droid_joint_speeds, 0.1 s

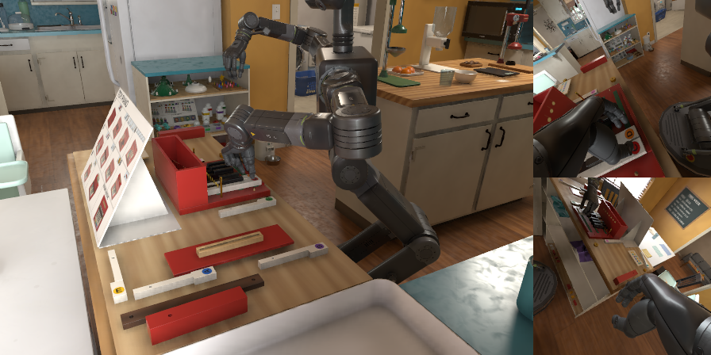R joints 143 80 -122 105 125 -74 -38, 396 -338 1074, 1 0 -100, 47 88 0, 22, tips 15 29 124, 23 66 126, 6 65 126, -10 40 66, -21 39 60. L joints 77 94 -81 129 117 -55 -31, 283 267 921, -20 -14 -97, -51 86 -2, 32, tips 15 -22 124, 24 -69 125, 6 -70 125, -10 -40 66, -21 -39 59. Torso joints 263. Base. Camera 153 1370 1416, 6 -90 -42, -100 -7 1

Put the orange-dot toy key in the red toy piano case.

[0.00, 0.00, 0.00, 0.00, 0.00, 0.00, 0.00, 0.77, 0.000, 0.000, 0.000, 0.000, 0.000, 0.000, 0.000, 0.000, 0.000, 0.000, 0.000, 0.000, 0.000, 0.000, 0.000, 0.06, 0.02, 0.09, 0.01, 0.06, -0.11, 0.06, 0.66, -0.002, -0.010, -0.001, 0.000, 0.000, 0.000, 0.000, 0.000, 0.000, 0.000, 0.000, 0.000, 0.000, 0.000, 0.000, 0.000, 0.000, 0.000, 0.00]
